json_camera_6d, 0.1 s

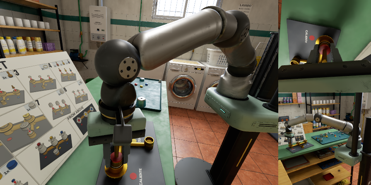R -53 156 308, -8 92 39, -95 5 -31, 29. Base. Camera 1210, 8 -92 -39
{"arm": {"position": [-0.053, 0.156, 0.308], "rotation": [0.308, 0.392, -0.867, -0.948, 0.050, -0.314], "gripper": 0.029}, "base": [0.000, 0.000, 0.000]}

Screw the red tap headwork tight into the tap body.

{"arm": {"position": [-0.055, 0.155, 0.310], "rotation": [0.051, 0.401, -0.914, -0.995, -0.059, -0.081], "gripper": 0.000}, "base": [0.000, 0.000, 0.000]}
